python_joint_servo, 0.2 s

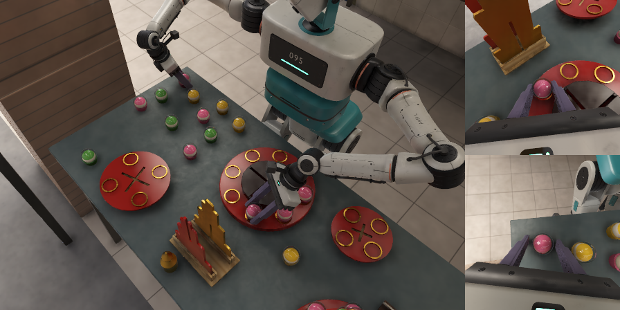R joints 95 96 -108 112 -82 99 -146, 213 -453 808, -42 13 -90, 31 95 -1, 70. L joints 105 53 -123 125 -124 43 55, 483 145 830, 48 -31 -82, -55 -84 0, 48. Torso joints 291. Base. Camera 914 458 1832, -44 -40 -80, -68 73 0
right.servo_j([1.650, 1.677, -1.893, 1.960, -1.423, 1.733, -2.540])
right.gripper.move(0.070)
left.servo_j([1.839, 0.926, -2.149, 2.179, -2.172, 0.748, 0.955])
left.gripper.move(0.048)
torso.move(0.291)
base.move(0.000, 0.000, 0.000)

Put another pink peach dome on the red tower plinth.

right.servo_j([1.650, 1.679, -1.892, 1.958, -1.420, 1.732, -2.536])
right.gripper.move(0.046)
left.gripper.move(0.064)
